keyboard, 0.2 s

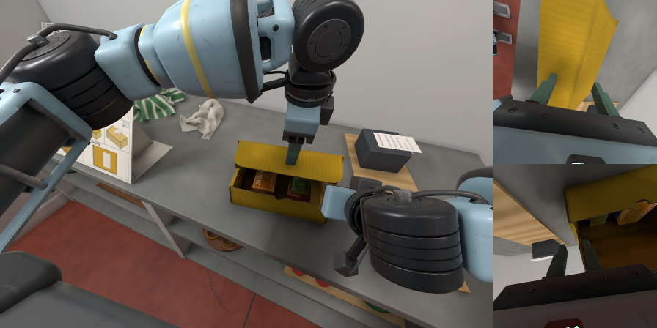R 197 318 232, 18 66 73, -97 0 24, 30. L 96 244 301, 5 98 21, 23 -21 95, 66. Base. Camera 1222, 0 71 71, 100 0 0

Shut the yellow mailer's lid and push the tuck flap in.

R> d29 r6 s9 k7 q3 j6 x6
